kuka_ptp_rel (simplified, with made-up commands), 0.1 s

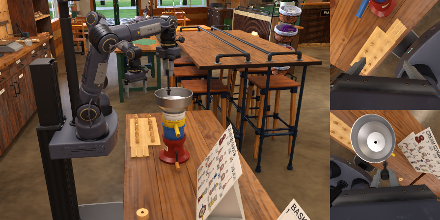R joints -7 18 24 77 -25 97 -12, 432 -145 1233, 0 -1 -100, 68 -74 0, 20. L joints -10 3 18 129 -22 60 -15, 282 139 1052, 0 0 -100, -82 -57 0, 110. Torso joints 563. Base. Camera 272 -1530 1602, 9 93 -37, 99 -11 -2

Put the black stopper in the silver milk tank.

R: PTP_REL {A1 -2.14, A2 3.10, A3 0.10, A4 -1.68, A5 -0.82, A6 -0.56, A7 2.30}
R: GRIP(0.3)
L: GRIP(110.0)
